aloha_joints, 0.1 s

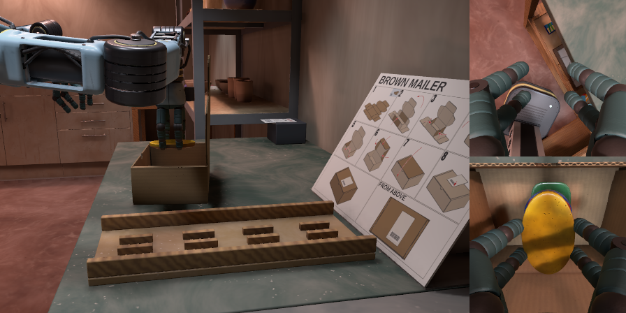R joints 75 59 -69 110 86 -100 2, 452 -252 111, 0 0 -100, 68 73 0, 48, tips 19 -31 130, 19 33 131, -19 32 131, -19 -31 131. L joints 98 67 -88 125 -94 82 -6, 455 218 155, 30 -9 -95, 41 -89 21, 39, tips 18 28 131, 19 -27 131, -19 -28 131, -19 28 131. Torso joints 583. Base. Camera -124 -1017 306, 69 68 -24, 70 -71 0
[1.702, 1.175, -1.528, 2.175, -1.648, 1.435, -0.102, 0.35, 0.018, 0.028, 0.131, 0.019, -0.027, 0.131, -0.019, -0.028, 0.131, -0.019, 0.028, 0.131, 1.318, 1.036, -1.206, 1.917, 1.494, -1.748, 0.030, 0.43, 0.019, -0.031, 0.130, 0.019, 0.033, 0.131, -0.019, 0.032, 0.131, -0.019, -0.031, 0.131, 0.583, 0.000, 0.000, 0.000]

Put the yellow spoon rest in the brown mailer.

[1.702, 1.175, -1.528, 2.175, -1.648, 1.435, -0.102, 0.35, 0.018, 0.028, 0.131, 0.019, -0.028, 0.131, -0.019, -0.028, 0.130, -0.019, 0.028, 0.131, 1.305, 1.039, -1.213, 1.919, 1.482, -1.732, 0.029, 0.29, 0.019, -0.014, 0.126, 0.019, 0.005, 0.123, -0.019, 0.006, 0.123, -0.019, -0.005, 0.123, 0.583, 0.000, 0.000, 0.000]
